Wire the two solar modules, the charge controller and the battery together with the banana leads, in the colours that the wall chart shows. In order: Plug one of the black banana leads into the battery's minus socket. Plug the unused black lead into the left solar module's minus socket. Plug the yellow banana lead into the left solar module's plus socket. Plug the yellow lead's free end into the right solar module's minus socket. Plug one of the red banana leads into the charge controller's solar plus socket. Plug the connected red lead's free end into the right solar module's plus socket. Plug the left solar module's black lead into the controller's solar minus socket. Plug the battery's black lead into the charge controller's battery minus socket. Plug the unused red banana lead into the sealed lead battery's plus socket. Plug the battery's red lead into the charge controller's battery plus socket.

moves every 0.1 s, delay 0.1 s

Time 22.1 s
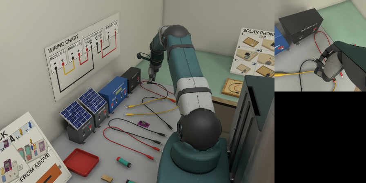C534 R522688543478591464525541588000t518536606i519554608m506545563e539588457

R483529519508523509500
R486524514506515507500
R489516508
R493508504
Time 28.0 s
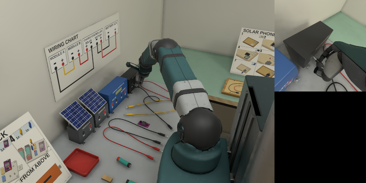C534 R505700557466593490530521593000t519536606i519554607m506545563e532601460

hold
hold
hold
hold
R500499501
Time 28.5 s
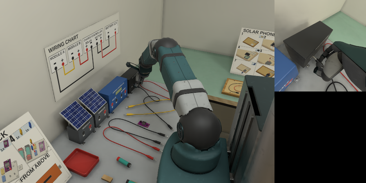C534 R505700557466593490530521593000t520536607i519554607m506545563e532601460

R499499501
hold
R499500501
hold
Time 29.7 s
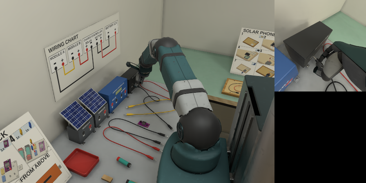C534 R505700557466593490530521593000t520536607i519554607m506545563e532600460

R498500501t500516490i503485490
R498500501
R500500501
hold
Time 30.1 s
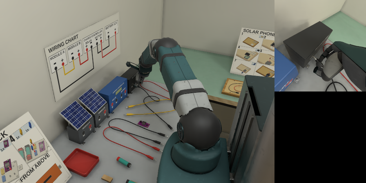C534 R505700557466593490530521593000t520536606i519554608m506545563e532601460

hold
R499500500
R498500500
R498500501
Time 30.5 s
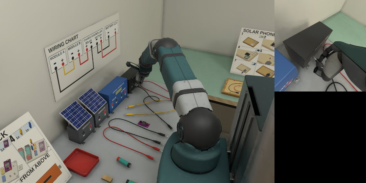C534 R505700558466593490530521593000t520536606i519554608m506545563e532601460

R497500501
R498500501
R500500500
hold
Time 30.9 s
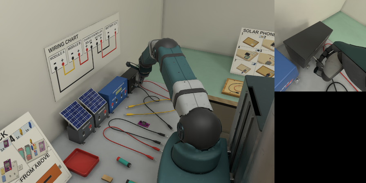C534 R505700558466593490530521593000t519536606i519554608m506545563e531601460

R499501501
R498501501
R498500501
hold
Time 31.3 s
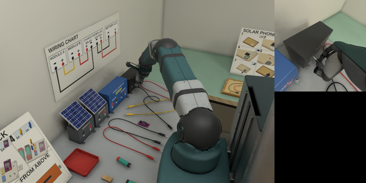C534 R505701558466593490530521593000t519536606i519554608m506545563e531601460

R497500502
R498500502501500500500
R498499501
R500499500
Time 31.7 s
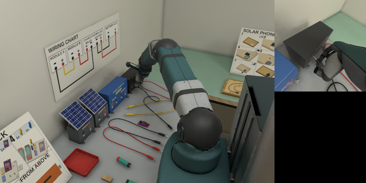C534 R504701558465593490530521593000t519536606i519554608m506545563e531602460

R501500501
hold
R499500501500500500500
hold
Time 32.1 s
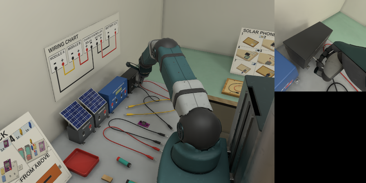C534 R505700558465593491530520593000t518536606i519554608m506545563e531601460

R498500501
R498501500
R499501498
R499499499
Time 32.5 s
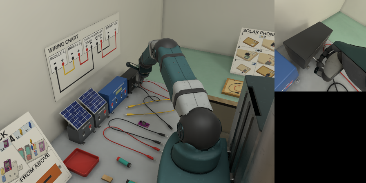C534 R504701558465593491530520593000t518536606i519554608m506545563e531601460

hold
R499499502
hold
R498500501
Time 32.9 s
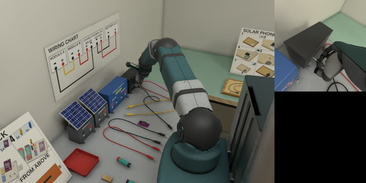C534 R504700558465593491530521593000t518536606i519554608m506545563e531601460

R498499500
R499499499
R500499500
R500500501
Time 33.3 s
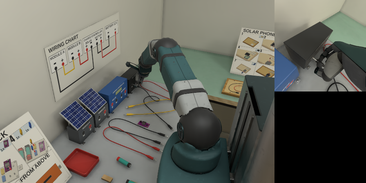C534 R504700558465593491530520593000t517536606i519554608m506545563e531601460

R499500502
R498500501
R498500501
R497500501
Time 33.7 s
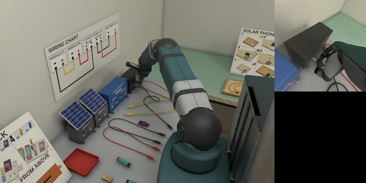C534 R504700558465593491530521593000t517536606i519554608m506545563e531601460

hold
hold
R499499501
R499499501500500500500
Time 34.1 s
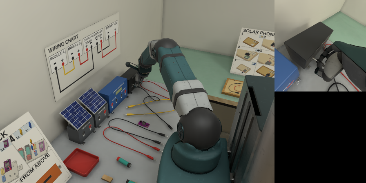C534 R504701558465593491530521593000t517536606i519554609m506545563e531601460

hold
hold
hold
Rt505516490i503484488
hold
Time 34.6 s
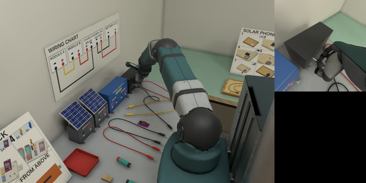C534 R504700558465593491531521593000t517536606i519555609m506545563e531601460

hold
hold
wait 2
R499499500
hold
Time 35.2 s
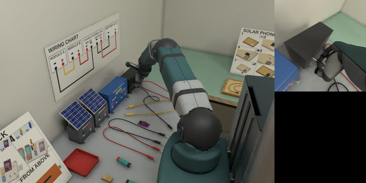C534 R504700558465593491531521593000t517536606i519555609m506545563e531601460

hold
hold
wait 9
R499500501
R499501501
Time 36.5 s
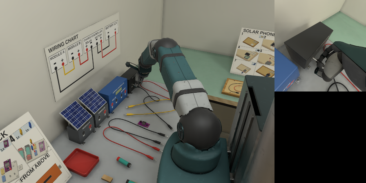C534 R504700558465593491531521593000t517536606i519555609m506545563e531601460

R499501499
R499500499
R500499500
hold
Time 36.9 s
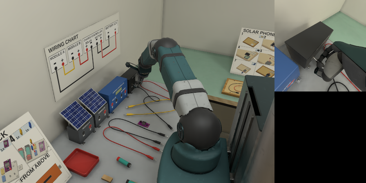C534 R504701557465593491531521593000t518536606i519555609m506545563e531601460

Rt505516491
R499499500
hold
hold
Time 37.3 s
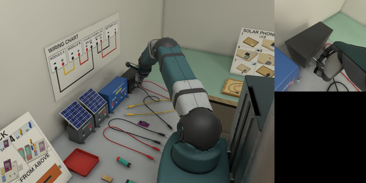C534 R504700557465593491530521593000t519536606i519554609m506545563e531601460

hold
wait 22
Rt502516491i504484487
hold
hold
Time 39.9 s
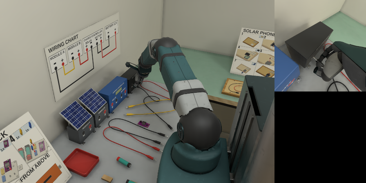C534 R504700557465593491530521593000t519536606i519554608m506545563e531600460

R500500502
hold
R500500501
hold
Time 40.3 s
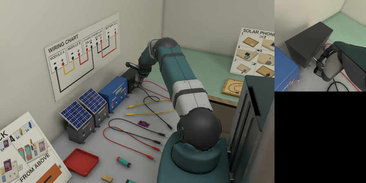C534 R504700557465593491530521593000t519536606i519554608m506545563e531601460

hold
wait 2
R500499501
hold
hold
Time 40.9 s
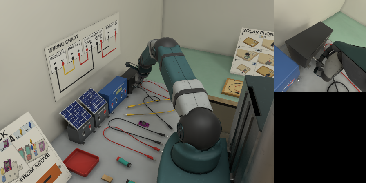C534 R504700557465593491530521593000t519536606i519554608m506545563e531600460

hold
R499499502
hold
hold
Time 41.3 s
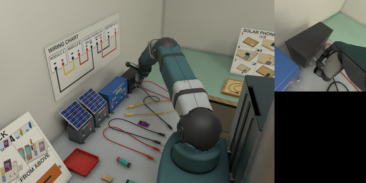C534 R504700557465593491530521593000t519536606i519554608m506545563e531600460

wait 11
Rt502516492
hold
hold
hold
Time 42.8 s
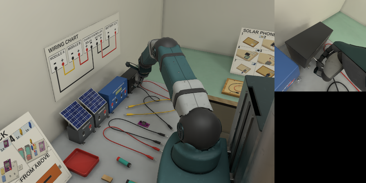C534 R504700557465593491530521593000t519536606i519554608m506545563e531600460

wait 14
R500500501
R500501501
hold
R499501501
R500502501
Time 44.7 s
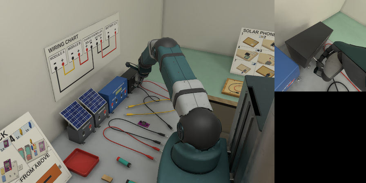C534 R504700557465593491530521593000t519536606i519554608m506545563e531601460

hold
R500501500
hold
Rt501515492i504484486
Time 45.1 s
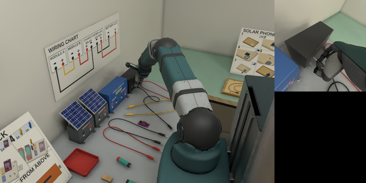C534 R504701557465593491530521593000t519536606i519554608m506545563e531601460

R500500501
hold
R503500499
R506500497500501500500
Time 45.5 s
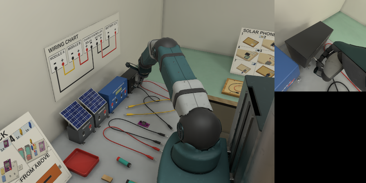C534 R504701557465593491530521593000t519536606i519554608m506545563e531601460

R506501498495501499500
R504501501490501498500
R501502503487501498500
R500502502486501498500
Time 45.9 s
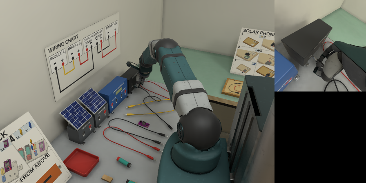C534 R506701556466593485532527591000t520536606i519554608m506545563e532603461

R499501500490501498500
hold
R500499500
hold
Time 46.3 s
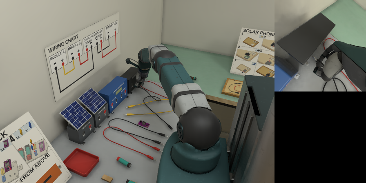C534 R506701557468590472534538586000t520535606i519554608m506545563e532614462

R500500500500500500500
hold
hold
R499499500499499500500
R498498501
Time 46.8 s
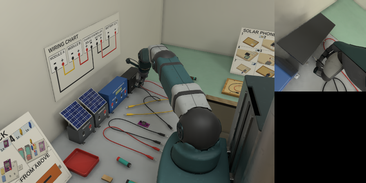C534 R506701557468590472534538586000t520535606i519554608m506545563e532614462

R497499502
R497499501500499500500
R496500501
R496500502
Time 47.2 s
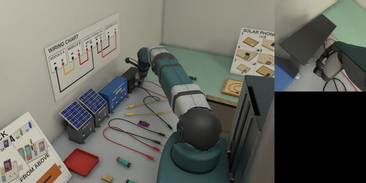C534 R505701557468590471533539586000t520535606i519554608m506545563e531616462

R496500503
R496500502500499500500t499515493
R497500501
hold
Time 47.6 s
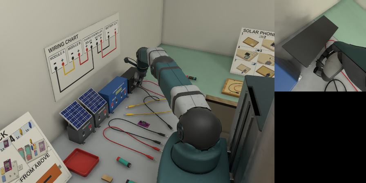C534 R503701558469590471532539586000t519535606i519554608m506545563e531620463

hold
hold
hold
R499500500501500500500
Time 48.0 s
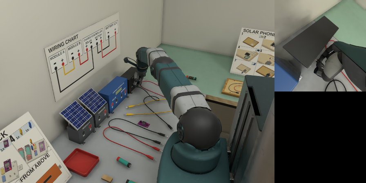C534 R503701558469590471532539586000t518536606i519554608m506545563e530621463

R497499502503502501500
R496498502506503502500
R494498502506502502500
R494499502506501502500
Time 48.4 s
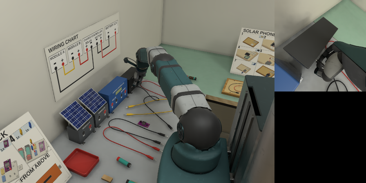C534 R502701559466591475533536587000t517536607i519554608m506545563e530616462

R494499502505501502500
R493499503504501502500
R492500503504501501500
R491500504503500501500
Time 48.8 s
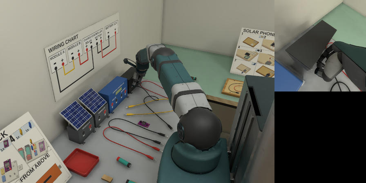C534 R501700559464591482535531589000t516536607i519554608m506545563e530611462

R490500504502500501500t504516492
R491500504502500501500t505517490i503485490
R500501500499499499500
R501500499
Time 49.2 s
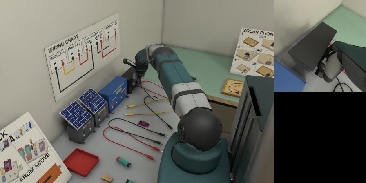C534 R500700560462591486535529589000t514535606i519554608m506545563e529610461

hold
hold
R499501500
hold
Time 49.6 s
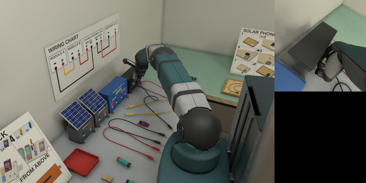C534 R500700560463591484535530589000t515536606i519555608m506545563e529610461

R499500499t502510495i501491494
R500500499t500501500i500499500
R501500498499501500500t500498500i500502500
R504500497498503501500t500496501i500504500
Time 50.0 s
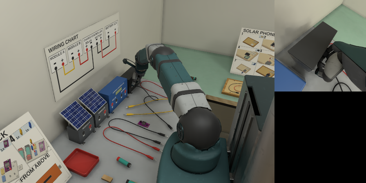C534 R500700560463592484535530589000t515535606i519555608m506545563e530610461

R505501497496505501500t500493501i499509500m500499502
R506500497495506501500t501492501i499509499m500499506
R505500497496505501500t502497500i500505500
R502499498t502501499m500500506
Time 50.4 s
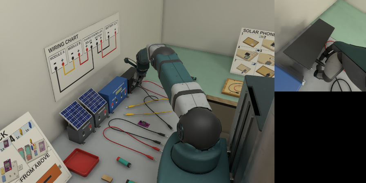C534 R502700559461590482540535585009t515529607i518563608m506544565e530610462

Rt501503499i500499500m500500506
hold
R499500500
Rt500504500i500495500
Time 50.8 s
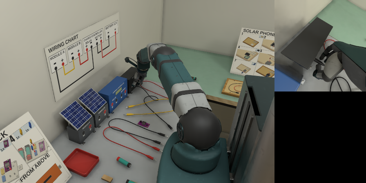C534 R502700558460590481541536584009t517530606i518564608m506543573e531610462

Rm500500501
Ri500495500
Rt501502500i501495500
Rt501502500i501495500
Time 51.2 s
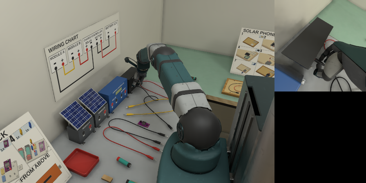C534 R502700558460590481541536584003t517533606i518559608m506543574e530610462

Rt500499500i500495500
Rt500500499i500498498
Rt501507496i502492495m500500497
Rt502514492i503487490
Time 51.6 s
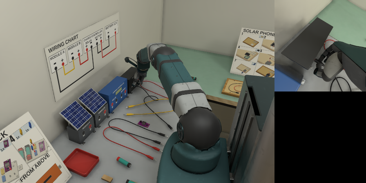C534 R502700558460590481541536584001t518534606i518556609m506543574e531610462

Rt502515492i503486490m500500497
Rt502515492i503484490m500500497
Rm500500497
Ri503485491m500500497
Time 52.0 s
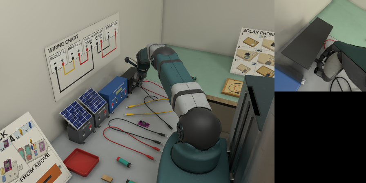C534 R502700558460590481541536584000t518536605i519555607m506543571e530610462

Rt501512494i502488493m500500497
Rt501513492i503487491m500500497
Rt502515491i503485490m500500497
Ri502484489m500500497
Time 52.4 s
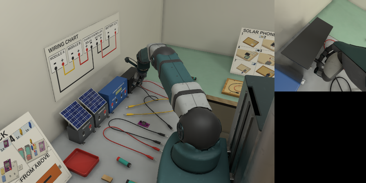C534 R502700558460590481541536583000t518536606i520555608m507543567e531610462

R499500500t502515491
R497500501m500501498
R495500502t502514492i503486490
R494500503t502515491i503484489
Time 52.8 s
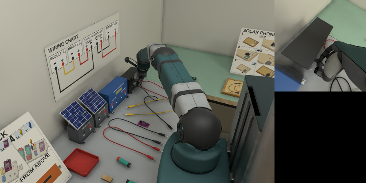C534 R502700558460590481541536583000t518536606i519555608m507544564e530610462

R493500503500499500500m500501499
R492500503
R491500504
R490500505
